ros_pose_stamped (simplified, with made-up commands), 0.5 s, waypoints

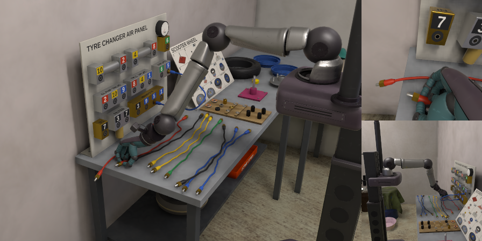R 641 312 797, 14 46 -88, 96 -29 0, 3, tips 18 33 106, 18 58 108, 7 44 74, -10 40 66, -21 39 59. Base. Camera -173 1310 1616, 44 -78 -45, -87 -50 1
pose: {position: {x: 0.6407, y: 0.3125, z: 0.7965}, orientation: {x: -0.777, y: -0.578, z: -0.200, w: 0.149}}
gripper: {position: 0.0034}
thumb: {thumb_x: 0.0178, thumb_y: 0.0328, thumb_z: 0.1061}
index: {index_x: 0.0183, index_y: 0.0585, index_z: 0.1077}
middle: {middle_x: 0.0067, middle_y: 0.0439, middle_z: 0.0738}
ring: {ring_x: -0.0098, ring_y: 0.0399, ring_z: 0.0657}
little: {little_x: -0.0211, little_y: 0.0388, little_z: 0.0595}
base: {forward: 0.0000, left: 0.0000, turn_left: 0.000}

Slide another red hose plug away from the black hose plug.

pose: {position: {x: 0.6381, y: 0.3242, z: 0.8047}, orientation: {x: -0.769, y: -0.593, z: -0.191, w: 0.146}}
gripper: {position: 0.0000}
thumb: {thumb_x: 0.0178, thumb_y: 0.0409, thumb_z: 0.1026}
index: {index_x: 0.0196, index_y: 0.0506, index_z: 0.1039}
middle: {middle_x: 0.0068, middle_y: 0.0439, middle_z: 0.0684}
ring: {ring_x: -0.0098, ring_y: 0.0399, ring_z: 0.0606}
little: {little_x: -0.0201, little_y: 0.0398, little_z: 0.0543}
base: {forward: -0.0001, left: 0.0000, turn_left: 0.000}
